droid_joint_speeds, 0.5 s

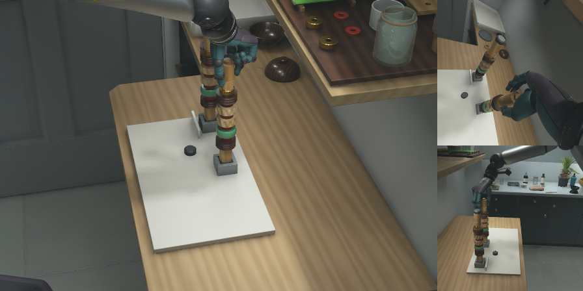R joints 19 51 42 70 1 50 -66, 647 150 262, 0 -2 -100, 32 95 -1, 37, tips 15 21 124, 24 73 126, 6 73 125, -10 40 66, -21 39 59. Torso joints 767. Base. Camera 815 -1092 1061, -12 78 -62, 99 15 1

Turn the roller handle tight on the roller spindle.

[-0.05, 0.13, 0.06, -0.23, -0.06, 0.33, -0.28, 0.62, 0.000, 0.000, 0.000, 0.000, 0.000, 0.000, 0.000, 0.000, 0.000, 0.000, 0.000, 0.000, 0.000, 0.000, 0.000, 0.000, 0.000, 0.000, 0.000]
